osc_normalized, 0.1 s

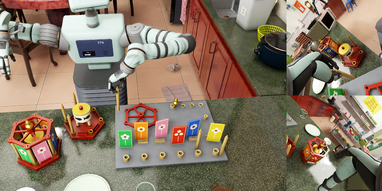R 387 -340 354, 0 0 -100, 100 0 0, 81, tips 13 -10 103, 18 89 104, 3 90 105. L 460 116 250, -1 5 -100, -25 97 5, 6, tips 14 -30 104, 19 -49 103, 3 -48 102. Base. Camera 1349 159 1036, -73 6 -68, 8 100 0

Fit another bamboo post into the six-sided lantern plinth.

[0.001, -0.002, -0.001, 0.000, 0.000, 0.000, -1.00, 0.000, 0.000, 0.000, 0.000, 0.000, 0.000, 0.000, 0.000, 0.000, -0.080, -0.120, -0.049, -0.001, 0.005, -0.065, 1.00, 0.000, 0.000, 0.000, 0.000, 0.000, 0.000, 0.000, 0.000, 0.000, 0.000, 0.000, 0.000]
